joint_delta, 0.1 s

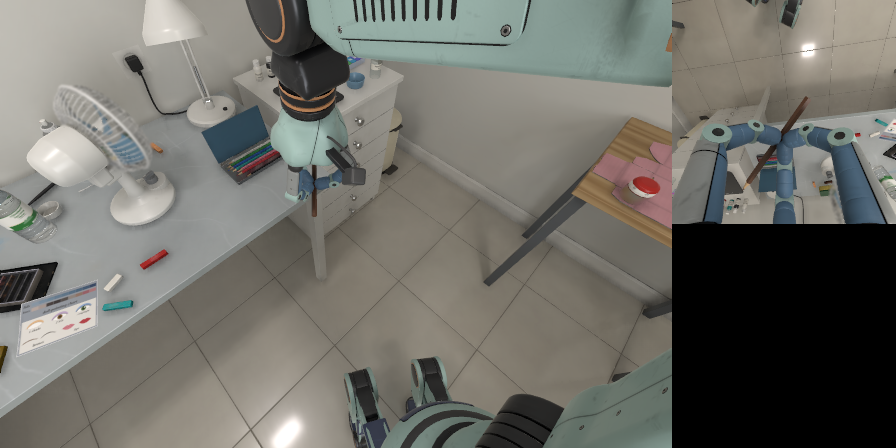R joints -30 -6 102 -6 69 -54, 351 182 299, 7 4 -100, 8 100 4, 2, tips 0 -12 131, 4 5 133, -6 5 133. Torso joints 147. Base. Head -10 56. Camera 53 197 635, 55 -10 -83, -17 -98 0

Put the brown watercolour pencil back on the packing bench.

R499501499499500501499t500511493i485489485m516489484 B495487493
